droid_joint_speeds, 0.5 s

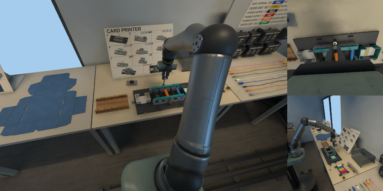R joints 27 33 19 92 -12 57 -3, 577 -125 124, 0 0 -100, 0 -100 0, 14. Torso joints 445. Base. Head -11 50. Camera 8 135 671, 62 -13 -77, -20 -98 0

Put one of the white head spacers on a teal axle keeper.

[-0.02, 0.08, -0.03, 0.05, -0.03, -0.14, 0.02, 1.00, 0.000, 0.000, 0.000, 0.000, 0.00, 0.00]
